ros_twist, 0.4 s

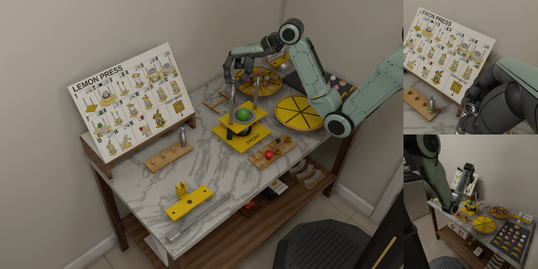R 563 188 310, 1 36 -93, 97 22 9, 14, tips 19 39 148, 31 72 150, 8 72 149, -13 51 67. Base. Camera -173 969 1116, 54 -46 -71, -66 -75 -1

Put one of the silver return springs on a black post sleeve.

twist: {linear: {x: 0.000, y: -0.001, z: -0.050}, angular: {x: 0.00, y: 0.00, z: 0.00}}
gripper: {position: 0.000}
thumb: {thumb_x: 0.000, thumb_y: 0.000, thumb_z: 0.000}
index: {index_x: 0.000, index_y: 0.000, index_z: 0.000}
middle: {middle_x: 0.000, middle_y: 0.000, middle_z: 0.000}
ring: {ring_x: 0.000, ring_y: 0.000, ring_z: 0.000}
cmd_vel: {linear: {x: 0.000, y: 0.000}, angular: {z: 0.000}}
